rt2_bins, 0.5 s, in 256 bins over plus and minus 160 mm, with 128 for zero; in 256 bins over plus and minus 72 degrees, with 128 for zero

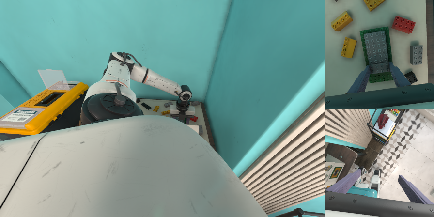R 344 -144 419, 0 0 -100, 0 -100 0, 128. L 333 521 39, 0 1 -100, 92 -39 0, 62. Base. Head 73 40. Camera 95 82 607, 22 74 -64, 96 -29 0

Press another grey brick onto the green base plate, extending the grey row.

0 128 128 128 128 128 128 0 128 128 130 128 128 128 150 128 128 128 128 128
